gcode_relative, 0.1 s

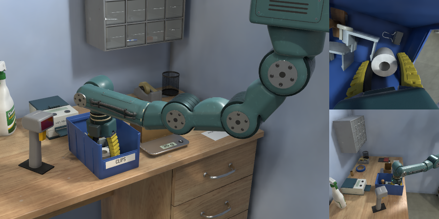R 531 -51 44, -2 -3 -100, -100 -5 2, 64. Base. Camera -156 915 714, 41 -82 -39, -89 -45 3

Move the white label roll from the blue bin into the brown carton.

G91 G1 X0.0 Y0.1 Z0.4 A0.0 B0.0 C0.0 S23.9
